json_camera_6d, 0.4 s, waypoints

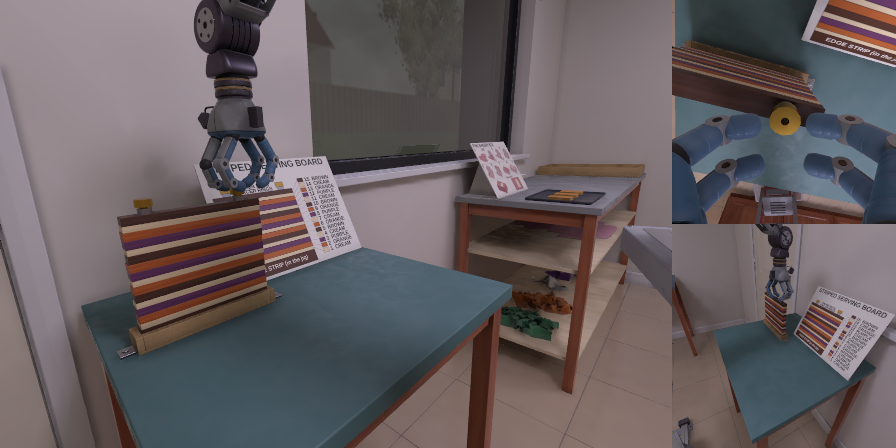R -160 -59 574, 4 97 22, 50 -21 84, 32, tips 19 -24 131, 18 24 130, -18 24 130, -18 -24 131. Base. Camera 1132, -4 -97 -23
{"arm": {"position": [-0.160, -0.059, 0.574], "rotation": [-0.864, -0.077, 0.497, 0.501, -0.214, 0.838], "gripper": 0.032, "thumb": [0.019, -0.024, 0.131], "index": [0.018, 0.024, 0.130], "middle": [-0.018, 0.024, 0.130], "ring": [-0.018, -0.024, 0.131]}, "base": [0.000, 0.000, 0.000]}

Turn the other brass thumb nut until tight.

{"arm": {"position": [-0.133, -0.124, 0.539], "rotation": [-0.864, -0.075, 0.498, 0.501, -0.214, 0.839], "gripper": 0.032, "thumb": [0.019, -0.024, 0.131], "index": [0.018, 0.025, 0.130], "middle": [-0.018, 0.024, 0.130], "ring": [-0.018, -0.024, 0.131]}, "base": [0.000, 0.000, 0.000]}
